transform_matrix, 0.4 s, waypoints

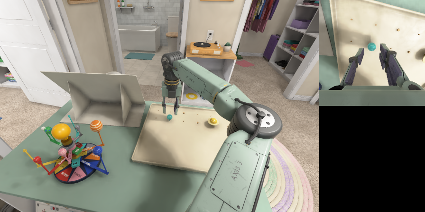R 804 -101 74, 0 0 -100, -5 -100 0, 42. Base. Camera 242 -6 531, 79 -6 -61, -7 -100 0
matrix: 0.999 -0.054 -0.004 0.804 -0.054 -0.999 -0.003 -0.101 -0.004 0.003 -1.000 0.074; gripper: 0.042
base: 0.000 0.000 0.000

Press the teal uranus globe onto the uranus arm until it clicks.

matrix: 0.999 -0.054 -0.002 0.804 -0.054 -0.999 -0.003 -0.101 -0.002 0.004 -1.000 0.067
